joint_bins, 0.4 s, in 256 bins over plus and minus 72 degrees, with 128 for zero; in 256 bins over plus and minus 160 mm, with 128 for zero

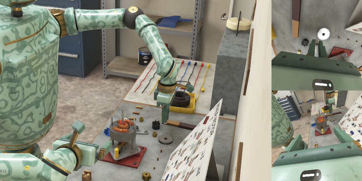R joints 60 72 -63 102 -50 75 -111, 433 -222 211, -4 95 -30, 100 5 0, 110. L joints 106 27 -120 80 124 -77 72, 561 176 85, 1 0 -100, 2 -100 0, 12. Torso joints 302. Base. Camera 818 -995 823, -27 84 -46, 95 32 2

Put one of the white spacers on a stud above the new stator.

128 128 128 128 128 128 128 255 143 116 129 140 140 124 148 0 128 128 128 128
